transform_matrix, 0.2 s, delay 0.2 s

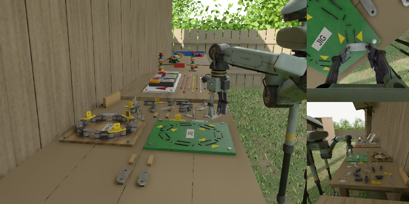R 510 118 87, 0 0 -100, -72 -69 0, 57. Base. Camera 641 1258 412, 12 -96 -25, -99 -12 0
matrix: 0.691 -0.723 0.001 0.510 -0.723 -0.691 0.001 0.118 0.000 -0.001 -1.000 0.087; gripper: 0.057
base: 0.000 0.000 0.000

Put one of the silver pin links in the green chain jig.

matrix: 0.949 -0.315 -0.001 0.505 -0.315 -0.949 0.003 0.185 -0.002 -0.002 -1.000 0.085; gripper: 0.048
